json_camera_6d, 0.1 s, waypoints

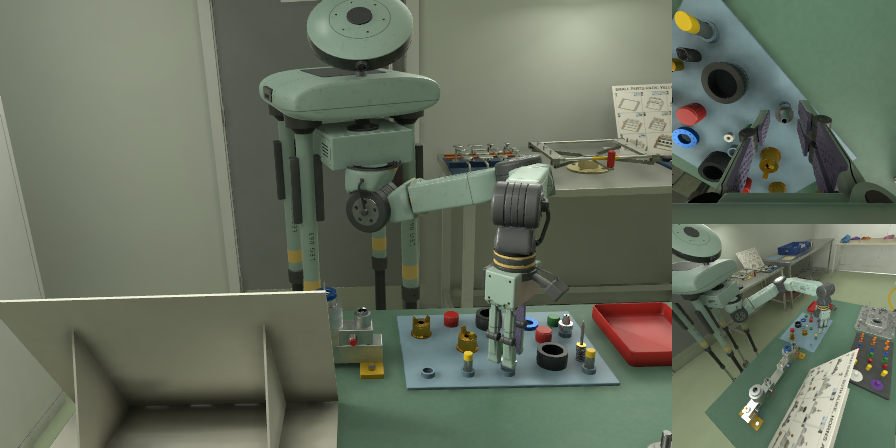R 284 203 986, 5 95 32, -70 26 -67, 36. Base. Camera 1425, -5 -95 -32
{"arm": {"position": [0.284, 0.203, 0.986], "rotation": [0.715, 0.194, -0.672, -0.698, 0.261, -0.667], "gripper": 0.036}, "base": [0.000, 0.000, 0.000]}

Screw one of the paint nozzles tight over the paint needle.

{"arm": {"position": [0.285, 0.216, 0.991], "rotation": [0.714, 0.193, -0.673, -0.698, 0.260, -0.667], "gripper": 0.020}, "base": [0.000, 0.000, 0.000]}
